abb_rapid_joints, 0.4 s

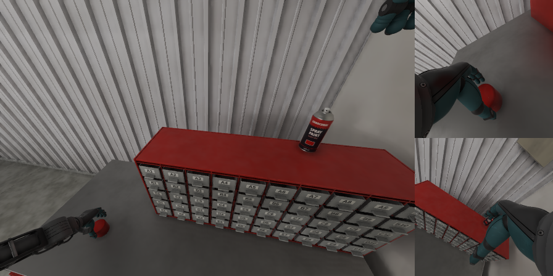R joints 157 25 -100 65 113 -104 40, 434 -151 813, 0 0 -100, 100 0 0, 96, tips 15 -12 123, 21 106 124, 4 106 125, -13 107 122. L joints 91 87 -130 92 -134 23 -118, 457 596 50, 0 -1 -100, -93 -37 1, 82, tips 15 1 124, 21 -94 125, 4 -97 125, -12 -97 122. Torso joints 711. Base. Camera 246 16 793, 80 15 -57, 19 -98 0
T_ROB_R: MoveAbsJ [156.9,25.5,-100.5,64.9,113.3,-103.8,39.8], vmax, fine, tool0;
T_ROB_R: g_MoveTo 96.0;
T_ROB_R: Set_thumb [14.9,-12.0,123.1];
T_ROB_R: Set_index [21.1,105.6,124.2];
T_ROB_R: Set_middle [3.9,106.3,125.3];
T_ROB_R: Set_ring [-12.6,106.7,121.6];
T_ROB_L: MoveAbsJ [91.2,87.4,-129.8,92.4,-133.9,23.1,-117.6], vmax, fine, tool0;
T_ROB_L: g_MoveTo 81.9;
T_ROB_L: Set_thumb [15.3,1.3,124.4];
T_ROB_L: Set_index [20.9,-94.4,125.4];
T_ROB_L: Set_middle [4.1,-96.7,125.2];
T_ROB_L: Set_ring [-12.4,-97.0,121.5];
Set_torso [711.2];
Set_base [0.0,0.0,0.0];

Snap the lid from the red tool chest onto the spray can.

T_ROB_R: MoveAbsJ [156.9,25.4,-100.5,64.8,113.4,-103.8,39.8], vmax, fine, tool0;
T_ROB_L: MoveAbsJ [81.9,84.5,-124.2,89.6,-139.5,20.5,-110.4], vmax, fine, tool0;
T_ROB_L: g_MoveTo 70.6;
T_ROB_L: Set_thumb [15.4,-4.7,124.4];
T_ROB_L: Set_index [20.9,-89.7,125.5];
T_ROB_L: Set_middle [4.1,-92.6,125.2];
T_ROB_L: Set_ring [-12.4,-92.1,121.6];
